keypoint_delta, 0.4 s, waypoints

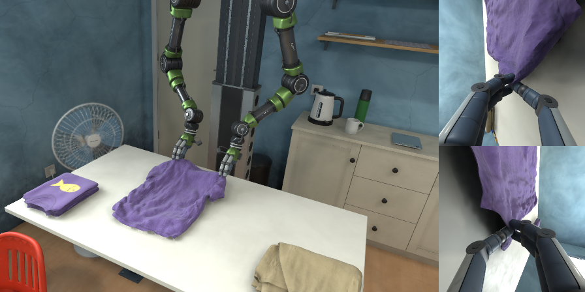R -157 723 1375, -37 49 -79, -21 -87 -44, 0, tips 0 -5 146, 12 4 146, -12 5 148. L 71 729 1254, -37 50 -79, 21 87 45, 0, tips 0 5 145, 12 -3 147, -12 -4 147. Base. Camera 798, 3 42 91, 100 -7 0

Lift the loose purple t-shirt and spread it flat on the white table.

R503503504499500500500500500t500527483i500481489m500476487 L502503504501500501501500501t500473484i500523487m500520489 B500499500
